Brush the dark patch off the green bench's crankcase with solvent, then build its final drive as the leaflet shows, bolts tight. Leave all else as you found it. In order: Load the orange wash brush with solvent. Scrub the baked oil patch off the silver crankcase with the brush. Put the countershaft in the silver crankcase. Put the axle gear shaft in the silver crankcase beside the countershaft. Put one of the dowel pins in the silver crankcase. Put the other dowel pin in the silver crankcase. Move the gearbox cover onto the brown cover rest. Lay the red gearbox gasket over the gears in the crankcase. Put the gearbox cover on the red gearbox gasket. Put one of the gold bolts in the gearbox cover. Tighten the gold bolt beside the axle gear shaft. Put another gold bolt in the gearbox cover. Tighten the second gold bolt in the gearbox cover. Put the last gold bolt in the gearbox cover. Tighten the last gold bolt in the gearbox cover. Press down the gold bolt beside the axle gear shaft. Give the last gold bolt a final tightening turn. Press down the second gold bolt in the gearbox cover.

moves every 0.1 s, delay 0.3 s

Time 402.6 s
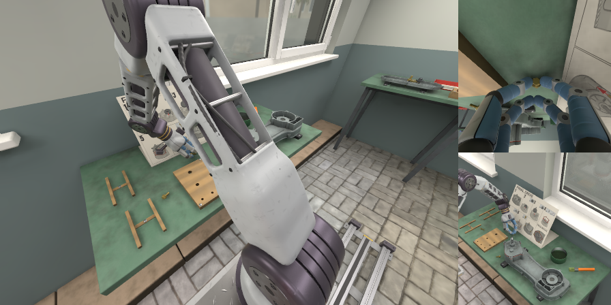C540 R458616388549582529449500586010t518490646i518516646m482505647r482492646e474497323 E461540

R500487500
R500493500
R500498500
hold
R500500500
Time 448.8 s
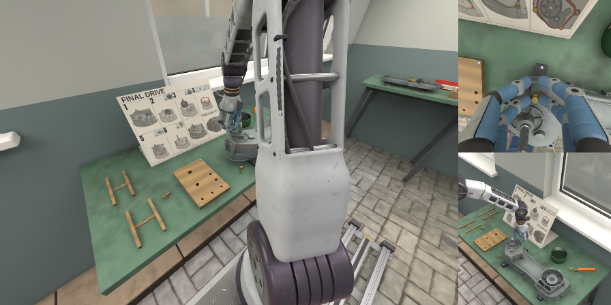C540 R500592402495600501563502578008t518488646i518512647m482513647r482486646e517481321 E461540

R500500500500503500500m500495498
R501500501500513500500
R502500502501524499500r500503499
R503500503501530498500
R504500502501532498500
R504500502501532499500
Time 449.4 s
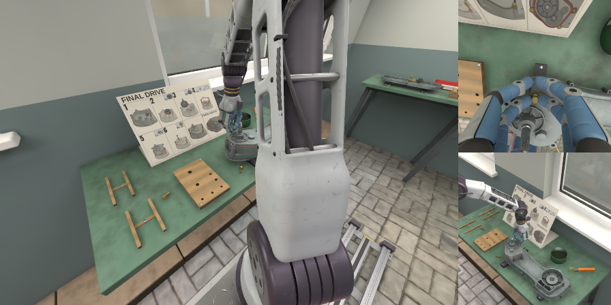C540 R500592402496600502569502572001t518491646i518508645m482513647r482488646e517481321 E461540

R504500501501531499500
R504500501501531498500
R504500500501531498500
R504500500501531499500
R504500499501531499500
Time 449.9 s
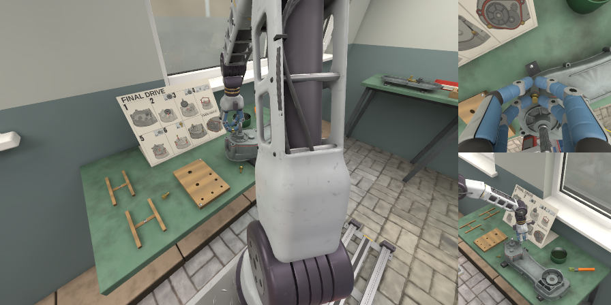C540 R503592403501600505598498517001t518491646i518508645m482513646r482487646e516481321 E461540

R504500499501531498500
R503500499501529498500
R502500499501519499500
hold
Rt500498500i500502500m500497499r500501499
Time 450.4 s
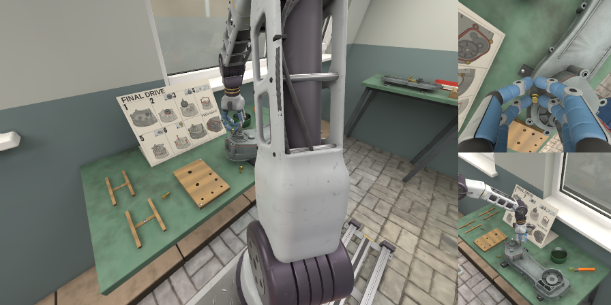C540 R505592403506600504594495466001t518491646i518508645m482513646r482487646e516481321 E461540

Rt500495500i500506501m500501499r500498500
Rt500493501i500509502m500504500r500496501
Rt500494501r500496501
hold
hold
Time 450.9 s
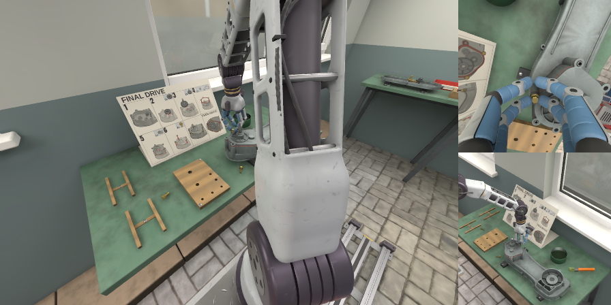C540 R506592403508600504587495451005t518489646i518509645m482513646r482487646e516481321 E461540

hold
R500499500
hold
hold
hold
hold
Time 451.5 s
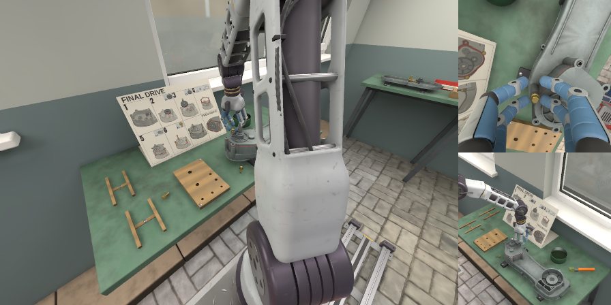C540 R506591403508600504587495451018t518483647i518516647m482517646r482483647e516481321 E461540

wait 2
R497500501499479501500
R494500502498458502500
R493500501498449502500
R493501500498448503500
R494501498498449503500
R494501498499452502500t500502500i500498500m500499500r500502500
R496500498500470502500t500505500i500495500m500495500r500505500
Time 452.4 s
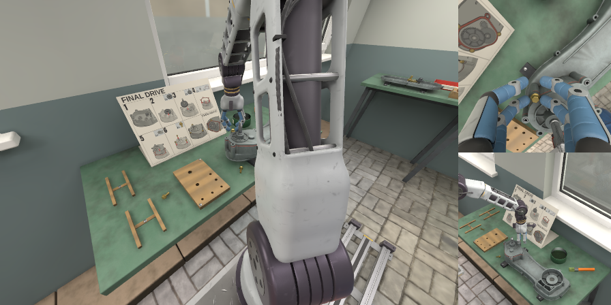C540 R503591403503600505600497508018t518483647i518516647m482517646r482483647e516481321 E461540

R499500499500489501500r500505500
Rt500505500i500495500m500495500r500505500
Rt500501499i500497499m500498499r500503499
Rt500502499i500496498m500496498r500505498
R500500500500502500500
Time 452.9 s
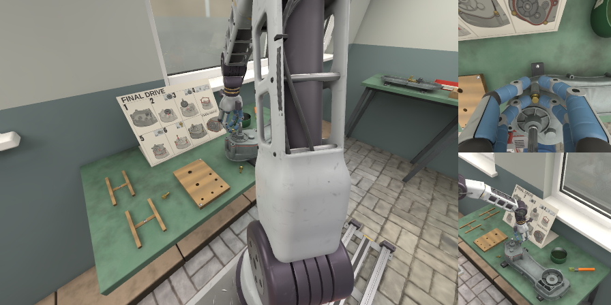C540 R501592402497600503580500559010t518487647i518513647m482514647r482487647e517481321 E461540

R501500501500513499500
R503500502500525499500
R504500502501531499500
R504500502501532498500
R504500501501532498500
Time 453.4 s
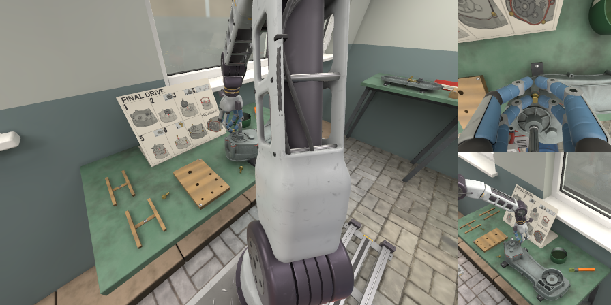C540 R501592403498600503585500553003t518490646i518508645m482513646r482488647e516481321 E461540

R504500500501532498500
R505499500502532498500
R504500499501530499500
R502500499501519499500
R501500500
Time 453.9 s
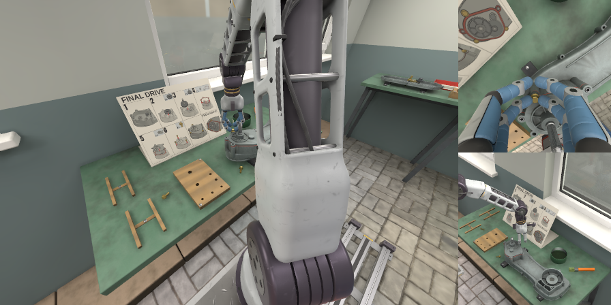C540 R504592403504600505599496491003t518490646i518508645m482513646r482488646e516481321 E461540

R500500500500501500500t500498500i500502500m500498499r500502499
Rt500495501i500506501m500501500r500498500
Rt500494501i500508502m500503500r500495500
Rt500495501i500507502m500503501
Rm500503500r500496500
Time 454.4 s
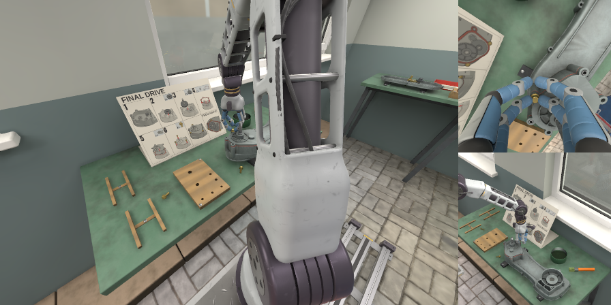C540 R505592403506600504595496468004t518489646i518509645m482514646r482488646e516481321 E461540

Ri500502500r500498500
Rm500501500
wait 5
R497499500499479501500
R494499501499458502500
R494500500499450502500
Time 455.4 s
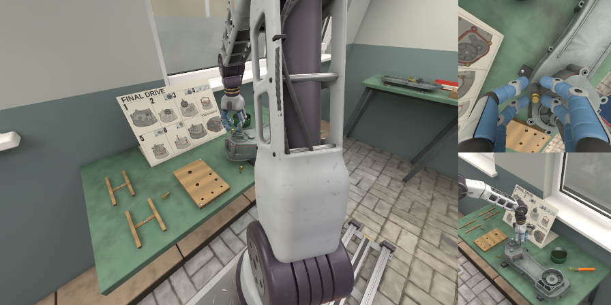C540 R505592403506600504595496468018t518483647i518517646m482518647r482483646e516481321 E461540

R494501499498450502500
R494501497498450502500
R494501497498453503500t500502500i500499500m500498500r500501500
R497500498499471502500t500505500i500495500m500495500r500504500
R499500499500489501500t500505500m500495500
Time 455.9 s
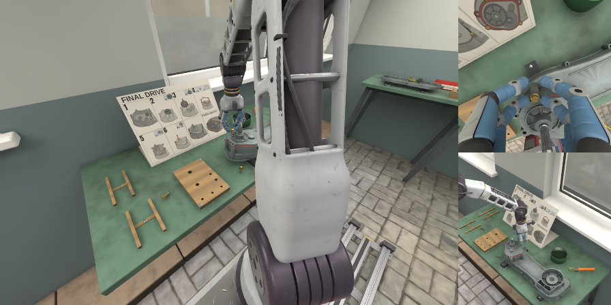C540 R502592403499600504590499543018t518483647i518517646m482518647r482483646e516481321 E461540

R500500499500498500500t500505500i500495500m500495500r500505500
R500500500i500496500m500496500r500505500
Rt500503499i500496499m500495498r500504499
R500500500500502500500t500503498i500495498m500494497r500505498
R501500501500511500500t501500500i500499500m500498499r500502500
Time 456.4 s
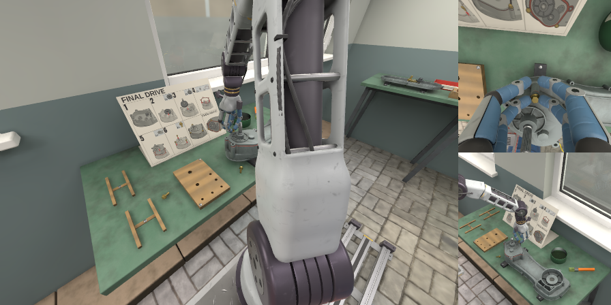C540 R500592402496600502569501572008t518488647i518512647m482514647r482486646e517481321 E461540

R502500502501521499500t500499501i500501501
R503500502501526499500m500497500r500503500
R503500502501526499500m500496499
R504500502501526498500m500495499r500504499
R503500501501526498500m500494499
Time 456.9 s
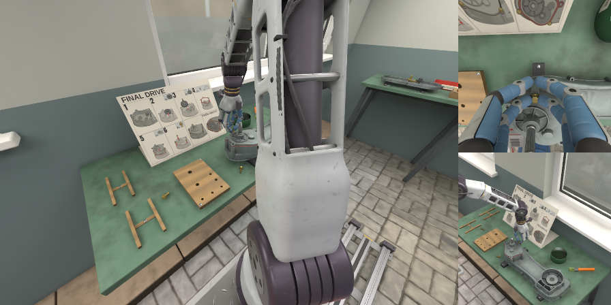C540 R501592402497600503580501560002t519491646i518509646m482513647r482487647e516481321 E461540

R503500501501526499500r500505499
R503501500501524499500r500503499
R502501500500515499500
R501501500500506500500t500499500i500501500m500499499r500500499
Rt500495500i500505500m500503499r500495500
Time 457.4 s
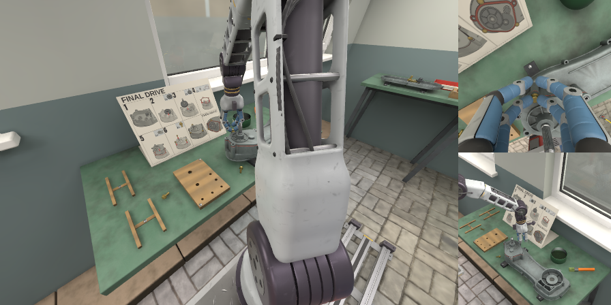C540 R503591403502600505599498511004t518490647i518510647m482510647r482490647e516481321 E461540

Rt500493500i500507500m500507499r500492500
Rm500508500
Rm500505500r500496500
hold
hold
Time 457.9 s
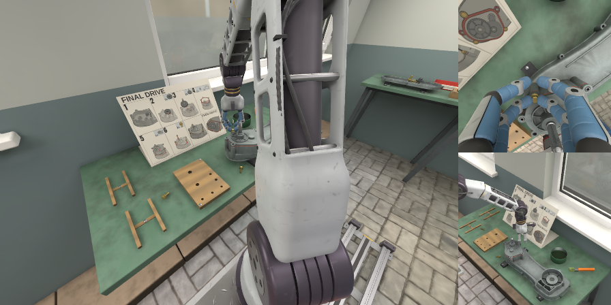C540 R504592403503600505600497501014t518485647i518514647m482513646r482486646e516481321 E461540

hold
R500499500
hold
hold
hold
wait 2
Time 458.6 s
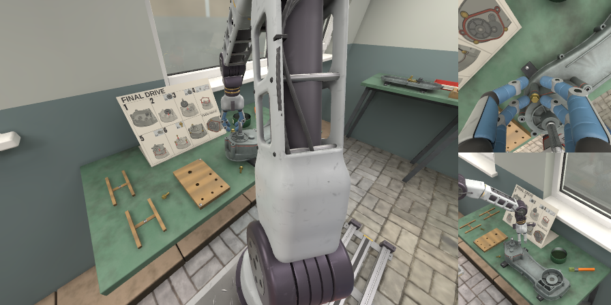C540 R504591403503600505600497501018t518483647i518517647m482517646r482483646e516481321 E461540

hold
R497500500499481501500
R494500499499462501500
R494500498499455502500
R495500497499455502500
R496500496498455502500
R496501495498457502500t500502500i500498500m500499500r500501500
R497501497499473502500t500506500i500495500m500496500r500505500
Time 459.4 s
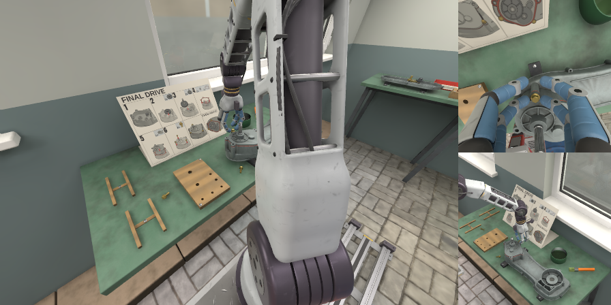C540 R501591403498600503581500558018t518483647i518517647m482517646r482483646e516481321 E461540

R499500499500490501500i500495500
R500500500t500505500i500495500m500496500r500505500
Rm500496500r500504500
Rt500504498i500495498m500496498r500505498
R500500500500502500500t500504498i500494498m500495498r500505498
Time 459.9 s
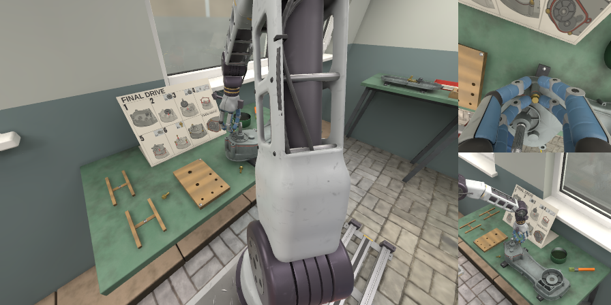C540 R500592401494600500551503586008t518488647i518513647m482514646r482487647e517481321 E461540

R501500501500511499500t500499500i500500501m500498500r500501500
R502500503500521499500t500498501i500502501m500498501
R502500503501526499500m500497501
R503501503501526499500m500496500r500502500
R503500502501526499500
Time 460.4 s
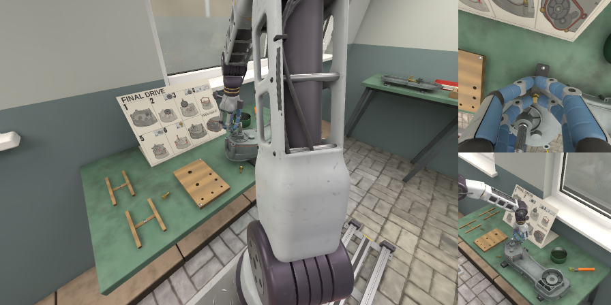C540 R500592401495600501560502580001t518491646i518508646m482512646r482489647e517481321 E461540

R503501502501526499500
R503501501501526498500r500503499
R503501501501524498500
R502500500501515499500m500495498r500504498
R500500500500506500500t500498500i500502500m500496498r500503498
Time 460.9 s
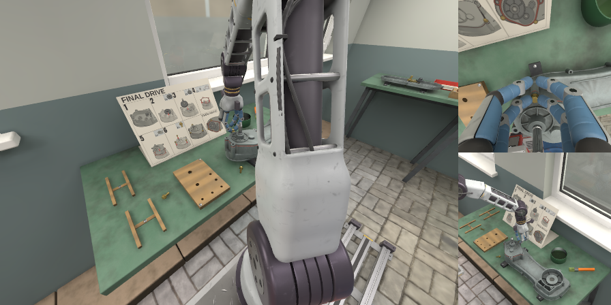C540 R502592403499600504593499538004t518490646i518510647m482512648r482488648e516481321 E461540

Rt500494500i500505500m500503498r500497499
Rt500493500i500507500m500506499r500493500
Rm500507499r500492500
Rm500505500r500496500
Rm500502500r500499500
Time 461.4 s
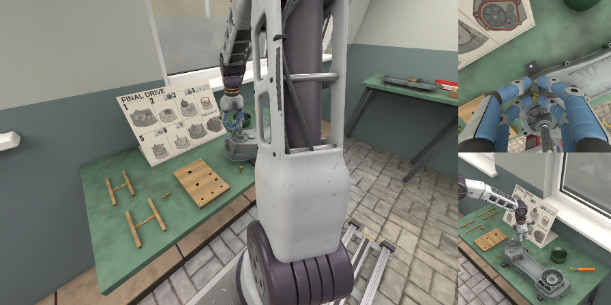C540 R502592403501600504597498524010t518487646i518513647m482512646r482488646e516481321 E461540

Rm500500501
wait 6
R500500500500498500500
R500499500500495500500
R500500500500495500500
R499501500500495500500t500501500i500498500m500498500
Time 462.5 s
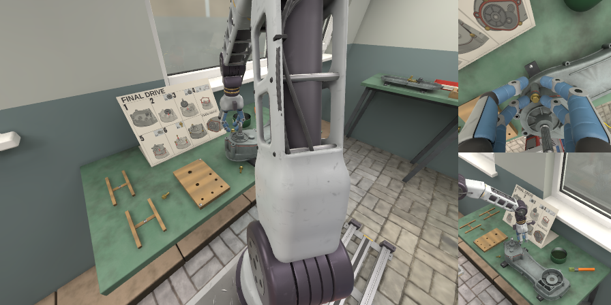C540 R502592403501600504597498525018t518483646i518517647m482517647r482483646e516481321 E461540

Rt500504500i500495500m500495500r500504500
Rm500495500
Rt500504500i500495500m500495500
Rt500504500i500496500m500499500r500504500
Rt500501500i500497499m500496499r500502500
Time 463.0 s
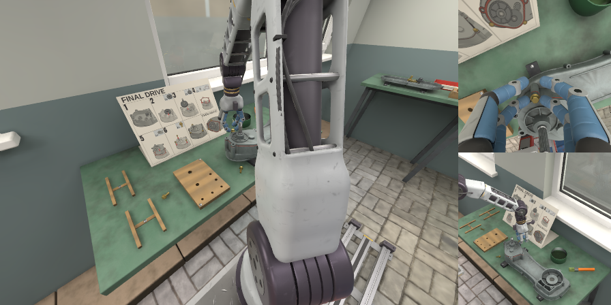C540 R502592403500600504595498532016t518484646i518516647m482516647r482484646e516481321 E461540

Rt500502499i500496498m500494498r500504499
Rm500494497
R500500500500502500500t500501499
R502500500500511500500
R503500500501520500500
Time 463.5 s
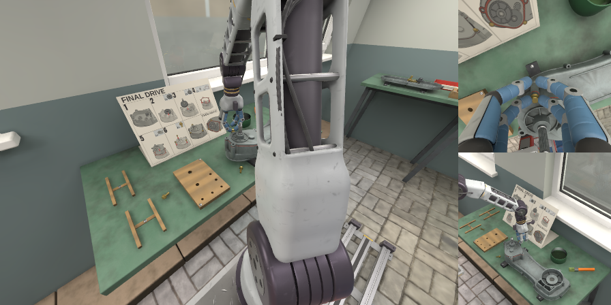C540 R502592403500600504595498532003t518490646i518508645m482513647r482488646e516481321 E461540

R503500500501525499500m500495498
R503500500501526499500
R503500500501526499500
R504500499501527498500t500501500i500499500m500494499r500503499
R503500499500527498500
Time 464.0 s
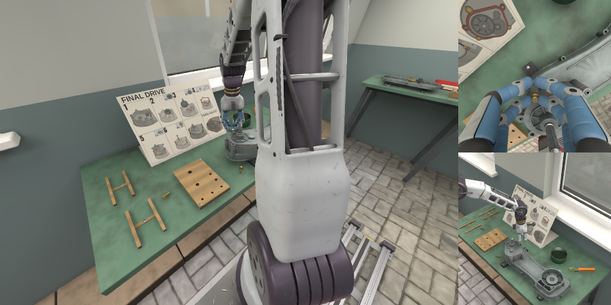C540 R504592403503600505600497498002t518490645i518508645m482512646r482488646e516481321 E461540

R503500499500524499500
R502500499501515499500i500499500m500494498r500503499
hold
R500500500500501500500t500498501i500502501m500498499r500501500
Rt500495501i500507501m500503500r500497500
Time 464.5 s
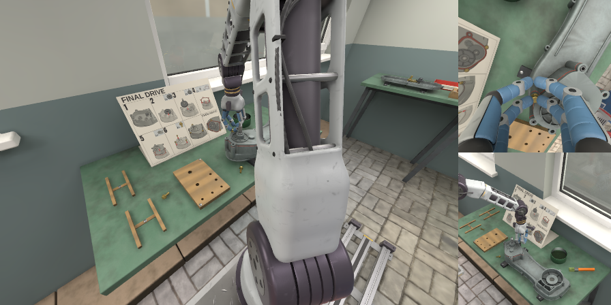C540 R506592403507600504590495457000t518491645i518507645m482510646r482489646e516481321 E461540

Rt500493501i500510502m500506500r500494501
Rm500506500
hold
Rm500502500
hold
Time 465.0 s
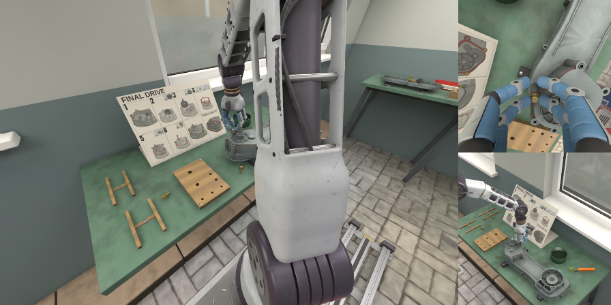C540 R506592403507600504590495456012t518485646i518513646m482514647r482486646e516481321 E461540

hold
R500499500
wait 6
R497500501499478501500
R494500501498455502500
R493500500498447503500
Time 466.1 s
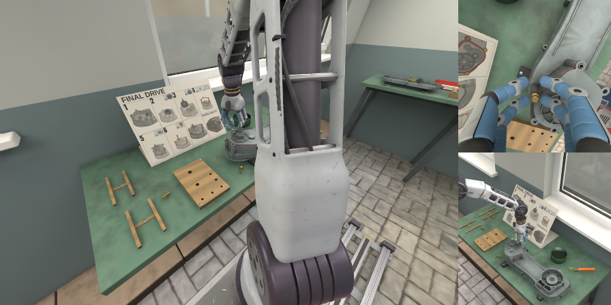C540 R506591403508600504590495456017t518484646i518516647m482517647r482483647e516481321 E461540

R493501499499446503500
R493501498499446503500
R493501498498450502500t500501500i500498500m500498500r500502500
R496500498499468501500t500505500i500494500m500495500r500505500
R499500499500488501500
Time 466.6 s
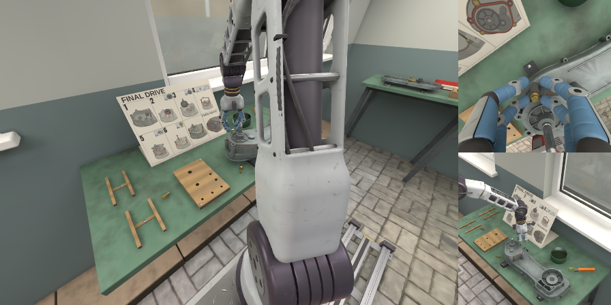C540 R503591403500600504597498526017t518484646i518516647m482517647r482483647e516481321 E461540

Rt500505500m500495500r500505500
Rt500501500i500496499m500497499r500504499
Rt500502499i500495498m500495498r500505498
R500500500500502500500t500501499i500496498
R501500501500511499500
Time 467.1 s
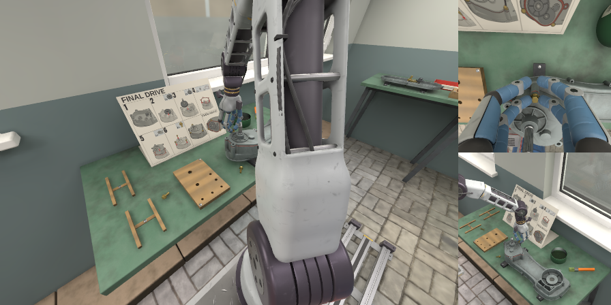C540 R501592402496600503573501568007t518488646i518511647m482513647r482487647e517481321 E461540

R502500502500521499500
R503500502501525499500
R503500502501526499500
R503500501501526499500
R504500501501526499500
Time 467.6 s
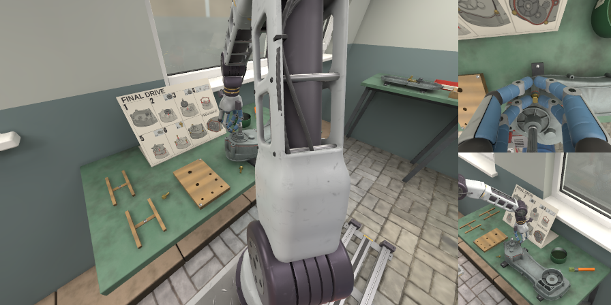C540 R501592402498600503583500556001t518490645i518507645m482513647r482488647e516481321 E461540

R504500501501526498500
R503500501501525498500t500501500i500499500m500496499r500505499
R502500500500515499500
R501500500500505500500
Rt500498500i500502500m500497498r500503498
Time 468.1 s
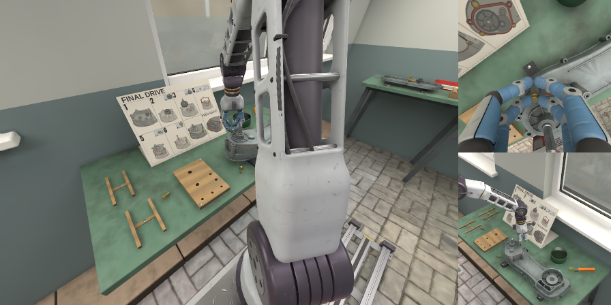C540 R503592403502600505599498510001t518490645i518507645m482512646r482489646e516481321 E461540

Rt500495500i500507501m500501499r500498499
Rt500493501i500510502m500504500r500495500
Rt500494501r500495500
Ri500506501m500503501
hold
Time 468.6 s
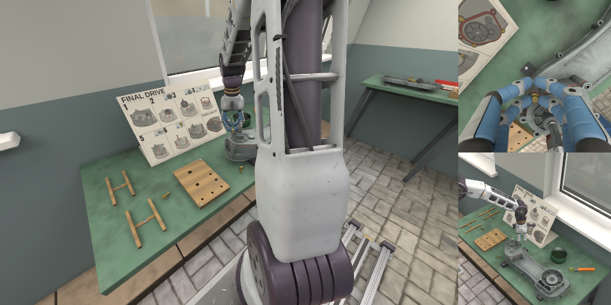C540 R504592403503600505600497496006t518488646i518510645m482514646r482487646e516481321 E461540

Rm500501500
hold
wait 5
R497499499499479501500
R494499499499458502500
R493500498499450502500
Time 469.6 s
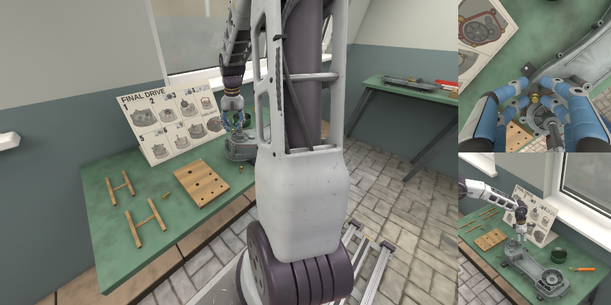C540 R504592403503600505600497497019t518483647i518517647m482517647r482483646e516481321 E461540

R494501497498450502500
R495501495498449503500
R496500495498452503500t500502500i500498500m500498500r500501500
R498500497499470502500t500505500i500494500m500495500r500505500
hold
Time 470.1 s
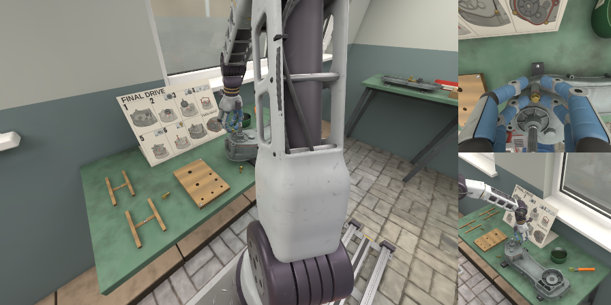C540 R500592402496600502567502574019t518483647i518517647m482517647r482483646e517481321 E461540

Rt500505500i500494500m500495500r500505500
R500500500500500500500t500501499i500498499m500498499r500501499
Rt500504499i500494498m500494498r500505498
R500500500500502499500r500505498
R501500501500511499500
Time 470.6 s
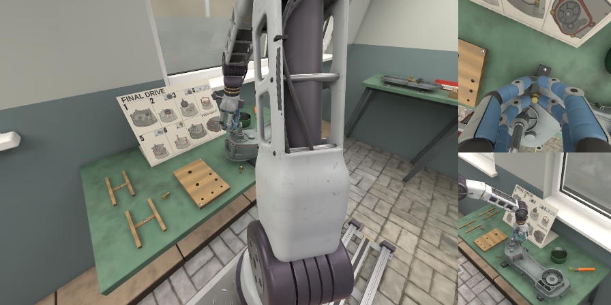C540 R500592401494600499545503589007t518489646i518511647m482512647r482487647e517482321 E461540

R501500502501521499500
R502500502501525499500
R502500502501526499500
R503500502501526499500
R503500502501526499500
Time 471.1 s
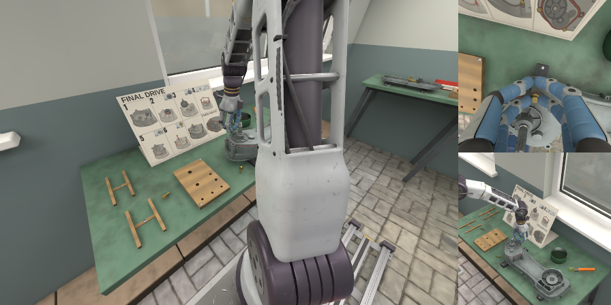C540 R500592402496600502566502575000t518492646i518507645m482513647r482488646e517481321 E461540

R503500502501526499500
R503500502501525498500
R502500501500516499500
hold
Rt500498500i500502500m500497498r500502499
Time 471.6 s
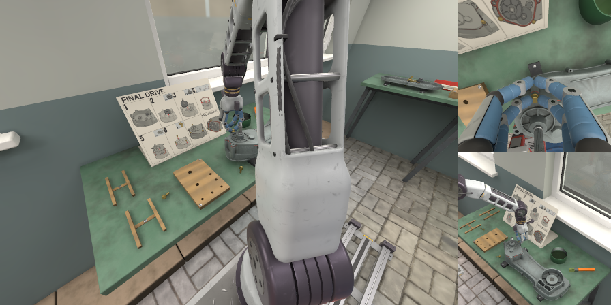C540 R502592403499600504592499540000t518492646i518507645m482512647r482488646e516481321 E461540

Rt500494501i500507501m500501500r500498500
Rt500492501i500510501m500504500r500495500
Rm500504500
Ri500505501m500504500r500496501
Rm500502500r500499501
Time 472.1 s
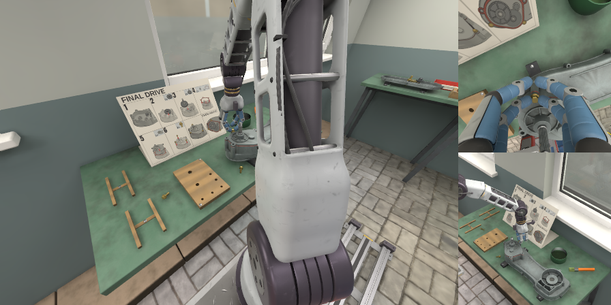C540 R502592403500600504595499531006t518488646i518510646m482513647r482487646e516481321 E461540

hold
R500499500
hold
hold
hold
hold
